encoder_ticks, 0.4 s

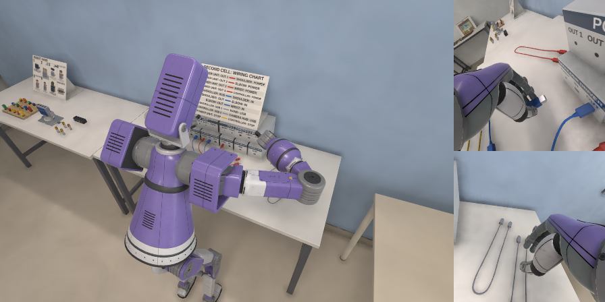R joints 92 72 -79 126 42 -85 97, 469 -305 192, 8 6 -100, 78 -62 3, 25, tips 15 26 125, 24 67 125, 7 67 125, -10 40 66. L joints 62 40 -50 95 20 -114 123, 504 313 74, 11 2 -99, 0 -100 -1, 9, tips 15 -34 124, 25 -59 125, 6 -58 125, -10 -43 56. Torso joints 468. Base. Camera -440 -494 1113, 64 34 -69, 44 -90 -3
3100,2865,1144,3487,2526,1076,3151,25,15,26,125,24,67,125,7,67,125,-10,40,66,2756,2498,1476,3125,2271,753,3451,9,15,-34,124,25,-59,125,6,-58,125,-10,-43,56,468,0,0,2048

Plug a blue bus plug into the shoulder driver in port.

3101,2865,1145,3487,2527,1076,3150,26,15,27,125,24,67,125,7,66,125,-10,40,66,2808,2465,1451,3032,2268,797,3424,0,17,-55,116,22,-49,121,5,-48,119,-10,-43,56,467,0,0,2048
